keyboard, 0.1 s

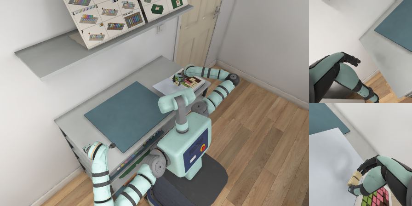R 210 1039 1169, -1 100 0, -68 -1 73, 40, tips 13 13 104, 18 65 105, 3 65 105. L -284 938 474, 0 100 0, 79 0 -61, 81, tips 13 10 103, 18 -89 104, 3 -90 105. Base. Camera 1134, 2 74 67, 100 -3 0

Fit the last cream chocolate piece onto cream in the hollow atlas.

R> d24 f2 w4 q1 x15
